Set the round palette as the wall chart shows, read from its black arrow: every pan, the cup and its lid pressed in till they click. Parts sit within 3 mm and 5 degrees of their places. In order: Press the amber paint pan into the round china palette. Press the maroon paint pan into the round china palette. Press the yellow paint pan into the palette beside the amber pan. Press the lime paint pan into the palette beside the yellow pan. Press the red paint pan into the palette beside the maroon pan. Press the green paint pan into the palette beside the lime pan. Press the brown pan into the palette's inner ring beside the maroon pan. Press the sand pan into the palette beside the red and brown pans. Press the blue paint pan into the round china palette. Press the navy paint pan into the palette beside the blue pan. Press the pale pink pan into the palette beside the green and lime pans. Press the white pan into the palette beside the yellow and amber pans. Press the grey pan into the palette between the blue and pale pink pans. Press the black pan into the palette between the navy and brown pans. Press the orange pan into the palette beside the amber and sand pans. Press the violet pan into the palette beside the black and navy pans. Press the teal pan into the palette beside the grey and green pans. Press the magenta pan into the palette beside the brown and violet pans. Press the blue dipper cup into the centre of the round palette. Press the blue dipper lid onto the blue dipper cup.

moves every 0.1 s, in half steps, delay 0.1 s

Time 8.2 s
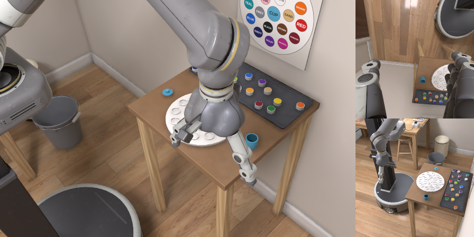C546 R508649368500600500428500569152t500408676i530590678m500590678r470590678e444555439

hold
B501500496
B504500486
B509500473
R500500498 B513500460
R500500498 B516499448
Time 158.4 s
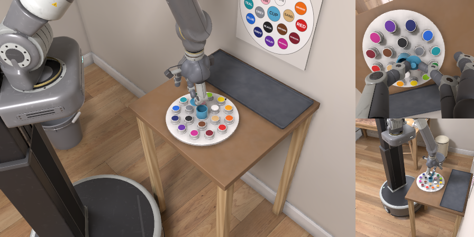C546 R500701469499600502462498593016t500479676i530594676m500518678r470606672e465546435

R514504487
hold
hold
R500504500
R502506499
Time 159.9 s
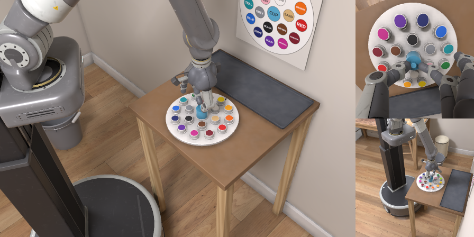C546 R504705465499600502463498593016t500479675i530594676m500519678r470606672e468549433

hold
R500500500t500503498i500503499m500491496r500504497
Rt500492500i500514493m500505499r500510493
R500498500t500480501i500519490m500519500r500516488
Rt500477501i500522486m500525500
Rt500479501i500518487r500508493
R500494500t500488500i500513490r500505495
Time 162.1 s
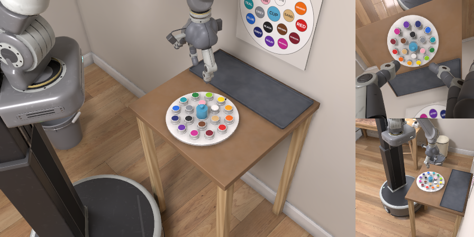C546 R504667465499600502463498593066t500454676i530625657m500544678r470625657e444529426

hold
hold
hold
hold
hold
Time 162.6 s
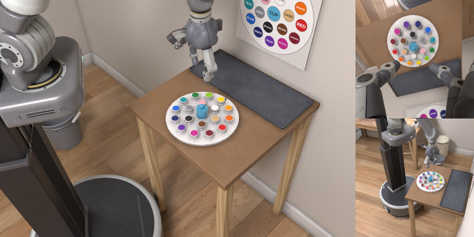C546 R504667465499600502463498593066t500454676i530625657m500544678r470625657e444529426

hold
hold
hold
hold
hold
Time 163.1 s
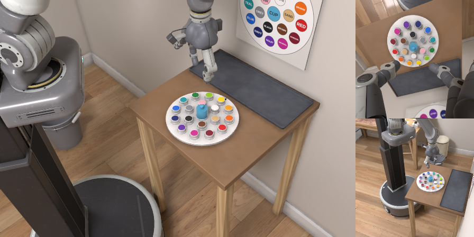C546 R504667465499600502463498593066t500454676i530625657m500544678r470625657e444529426

done
